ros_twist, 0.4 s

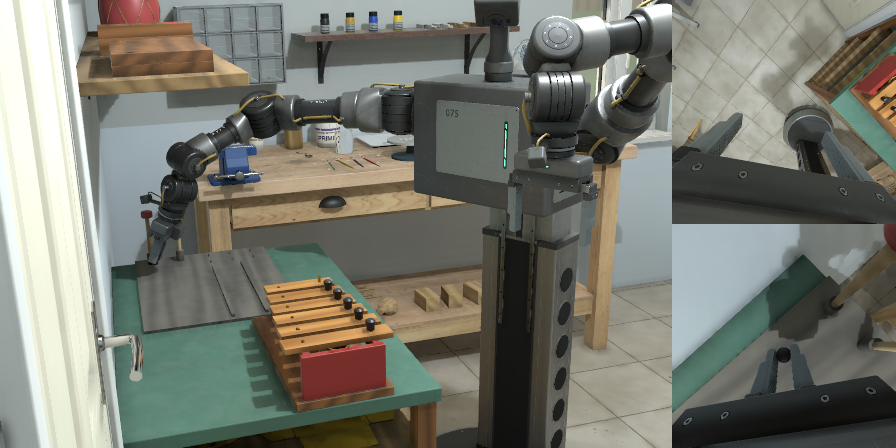R 497 -760 62, 21 -35 -91, -85 -52 0, 19. L 499 389 364, 0 0 -100, 0 -100 0, 110. Base. Camera 1559 967 740, -68 -67 -29, -70 72 -3

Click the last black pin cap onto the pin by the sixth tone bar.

right_twist: {linear: {x: -0.024, y: 0.235, z: 0.054}, angular: {x: 0.00, y: 0.00, z: 0.00}}
right_gripper: {position: 0.000}
left_twist: {linear: {x: 0.000, y: 0.000, z: 0.000}, angular: {x: 0.00, y: 0.00, z: 0.00}}
left_gripper: {position: 0.110}
cmd_vel: {linear: {x: 0.000, y: 0.000}, angular: {z: 0.000}}
